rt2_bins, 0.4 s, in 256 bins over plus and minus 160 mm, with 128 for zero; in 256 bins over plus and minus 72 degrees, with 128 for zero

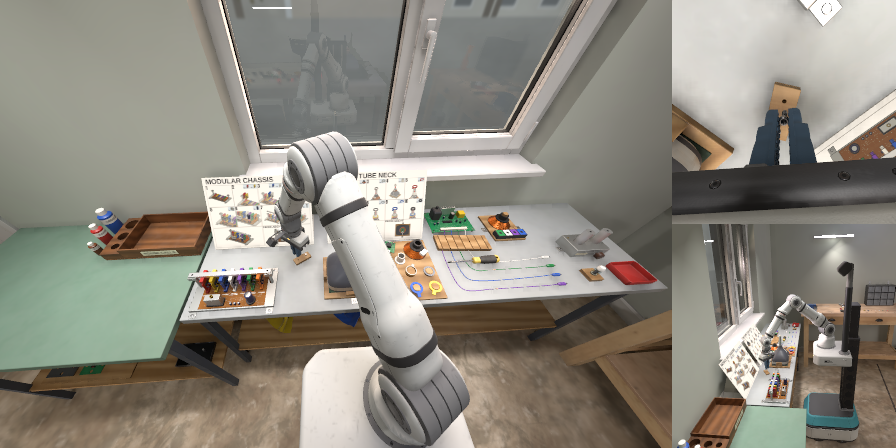R 538 271 62, 1 0 -100, 62 78 0, 8. Base. Camera 4 146 771, 69 -4 -72, -5 -100 0

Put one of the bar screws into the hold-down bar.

0 123 132 158 128 128 141 255 128 128 128
